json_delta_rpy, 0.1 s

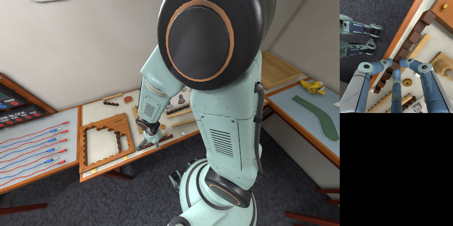R 267 143 69, 0 1 -100, 100 -10 0, 16, tips 0 -17 147, 13 9 146, -13 8 147. Base. Camera 34 176 693, 48 -27 -83, -48 -88 0

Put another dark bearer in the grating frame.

{"arm": {"grip": 0.01}}
